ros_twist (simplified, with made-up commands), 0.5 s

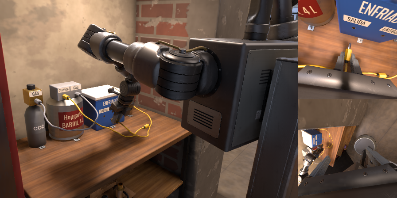R 252 -355 491, 27 28 -92, -59 -71 -39, 110. L 604 171 82, 43 13 -89, 28 -96 0, 18. Camera -338 617 534, 79 -53 -31, -55 -84 5

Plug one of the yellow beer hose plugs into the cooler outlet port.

right_twist: {linear: {x: 0.000, y: 0.000, z: 0.000}, angular: {x: 0.00, y: 0.00, z: 0.00}}
right_gripper: {position: 0.110}
left_twist: {linear: {x: 0.015, y: 0.007, z: 0.000}, angular: {x: 0.00, y: 0.00, z: -0.02}}
left_gripper: {position: 0.000}
